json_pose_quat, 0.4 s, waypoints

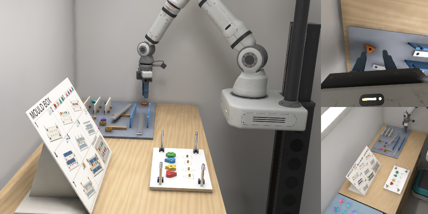R 525 -200 70, -1 0 -100, -21 98 0, 42. Base. Camera 431 1720 537, 1 -96 -27, -100 -2 4
{"arm": {"position": [0.525, -0.200, 0.070], "rotation": [0.002, 0.105, -0.994, -0.002], "gripper": 0.042}, "base": [0.000, 0.000, 0.000]}

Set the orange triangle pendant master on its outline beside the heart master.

{"arm": {"position": [0.528, -0.210, 0.024], "rotation": [-0.001, 0.099, -0.995, 0.003]}}
